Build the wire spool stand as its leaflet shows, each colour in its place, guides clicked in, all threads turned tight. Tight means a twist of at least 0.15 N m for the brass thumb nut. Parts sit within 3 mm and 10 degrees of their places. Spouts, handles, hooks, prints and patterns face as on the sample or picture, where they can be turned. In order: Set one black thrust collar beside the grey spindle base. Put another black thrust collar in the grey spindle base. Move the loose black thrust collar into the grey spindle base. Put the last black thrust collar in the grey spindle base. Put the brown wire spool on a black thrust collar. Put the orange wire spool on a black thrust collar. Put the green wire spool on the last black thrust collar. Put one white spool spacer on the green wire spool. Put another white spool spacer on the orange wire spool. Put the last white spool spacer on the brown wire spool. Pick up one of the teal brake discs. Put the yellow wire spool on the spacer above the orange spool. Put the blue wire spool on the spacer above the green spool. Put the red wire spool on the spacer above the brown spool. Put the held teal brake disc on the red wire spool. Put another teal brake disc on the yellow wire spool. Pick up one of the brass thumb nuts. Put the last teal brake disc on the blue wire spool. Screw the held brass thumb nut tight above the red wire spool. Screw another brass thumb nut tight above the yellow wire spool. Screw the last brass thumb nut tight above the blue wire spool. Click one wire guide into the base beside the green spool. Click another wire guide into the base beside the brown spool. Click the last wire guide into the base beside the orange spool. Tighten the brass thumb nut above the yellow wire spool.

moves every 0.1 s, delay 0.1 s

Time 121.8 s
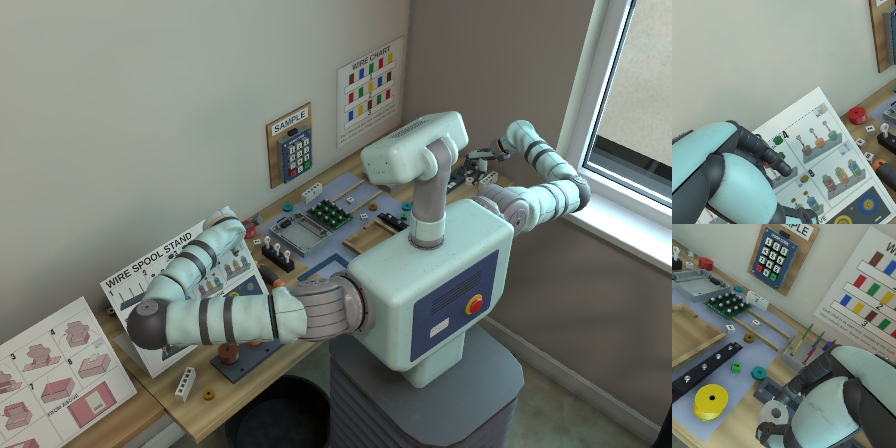C542 R599817642479595477426500568009t513524604i513554605m506538553e641770567 L432792549522595521567501426022t513485605i513437606m505464563e410748452

B484558454
B482561451
B482564449
B482566448
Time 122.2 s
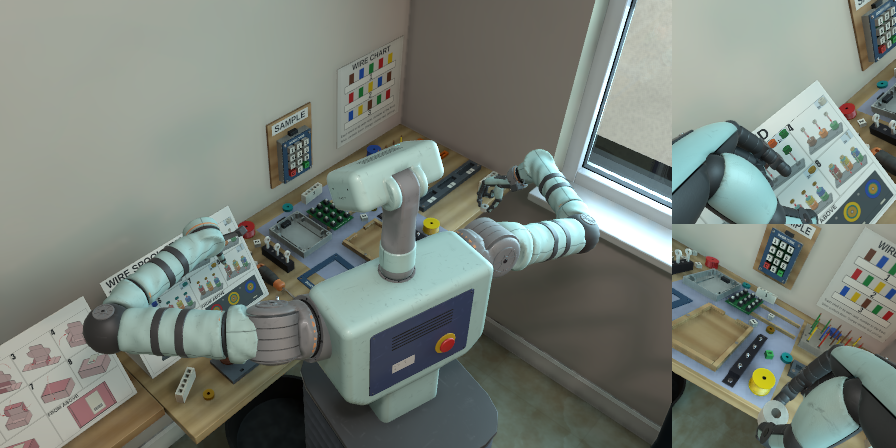C542 R604817609476595481437500578009t513524604i513554605m506538553e635770529 L426792542525595517555501417022t513485605i513437606m505464563e389748450

B481567447
B481567447
B482567447
B482566448
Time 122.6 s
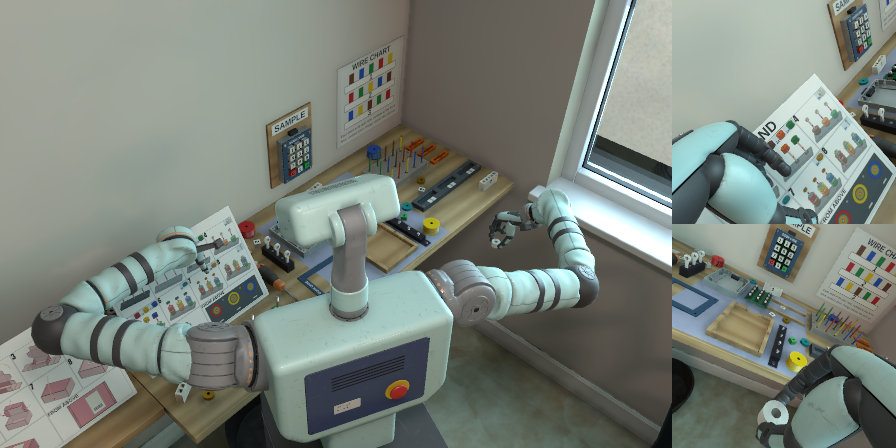C542 R604817573473595485451500587009t513524604i513554605m506538553e621770489 L417792536528595513541501409022t513485605i513437606m505464563e366748452

B482563450
B483560452
B484557455
B485553458
